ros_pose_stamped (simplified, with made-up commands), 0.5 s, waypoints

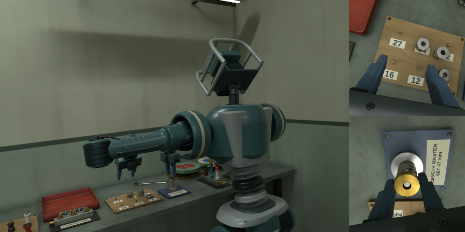R 461 63 945, 0 -1 -100, -98 -17 0, 34. L 421 334 1010, 55 1 -84, 1 -100 0, 58. Base. Camera -720 739 1365, 85 -52 -7, -52 -85 -6
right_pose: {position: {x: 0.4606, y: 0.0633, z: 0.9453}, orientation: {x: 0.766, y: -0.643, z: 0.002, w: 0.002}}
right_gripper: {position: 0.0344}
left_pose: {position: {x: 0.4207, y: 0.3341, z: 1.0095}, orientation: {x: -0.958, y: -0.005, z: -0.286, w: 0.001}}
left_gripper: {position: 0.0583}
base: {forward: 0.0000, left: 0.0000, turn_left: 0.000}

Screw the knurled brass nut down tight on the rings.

right_pose: {position: {x: 0.4606, y: 0.0637, z: 0.9452}, orientation: {x: 0.705, y: -0.709, z: 0.002, w: 0.003}}
right_gripper: {position: 0.0262}
left_pose: {position: {x: 0.4209, y: 0.3346, z: 1.0094}, orientation: {x: -0.958, y: -0.005, z: -0.286, w: 0.001}}
base: {forward: 0.0000, left: 0.0001, turn_left: 0.000}
